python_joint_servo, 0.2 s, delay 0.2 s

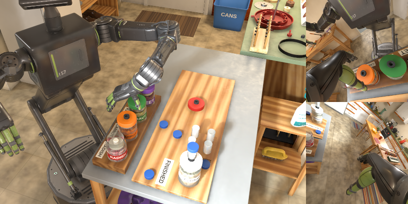R joints 53 83 -11 128 87 -97 39, 359 -352 281, 0 0 -100, 100 0 0, 96, tips 15 -12 123, 21 106 124, 4 106 125, -13 107 122, -28 104 102. L joints 101 29 -93 88 136 -86 -81, 401 55 190, 0 0 -100, 76 65 0, 93, tips 14 8 124, 21 -98 126, 4 -102 125, -13 -102 122, -28 -101 104. Torso joints 377. Base. Camera 1112 -414 991, -56 48 -68, 65 76 0
right.servo_j([0.918, 1.449, -0.200, 2.230, 1.524, -1.701, 0.685])
right.gripper.move(0.096)
right.move_thumb(0.015, -0.012, 0.123)
right.move_index(0.021, 0.106, 0.124)
right.move_middle(0.004, 0.106, 0.125)
right.move_ring(-0.013, 0.107, 0.122)
right.move_little(-0.028, 0.104, 0.102)
left.servo_j([1.763, 0.498, -1.623, 1.535, 2.376, -1.507, -1.410])
left.gripper.move(0.093)
left.move_thumb(0.014, 0.008, 0.124)
left.move_index(0.021, -0.098, 0.126)
left.move_middle(0.004, -0.102, 0.125)
left.move_ring(-0.013, -0.102, 0.122)
left.move_little(-0.028, -0.101, 0.104)
torso.move(0.377)
base.move(0.000, 0.000, 0.000)

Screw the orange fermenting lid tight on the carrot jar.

right.servo_j([0.918, 1.448, -0.200, 2.227, 1.523, -1.702, 0.683])
left.servo_j([1.860, 0.678, -1.700, 1.787, 2.290, -1.138, -0.904])
left.gripper.move(0.094)
left.move_thumb(0.014, 0.009, 0.124)
left.move_index(0.021, -0.102, 0.125)
left.move_ring(-0.013, -0.103, 0.121)
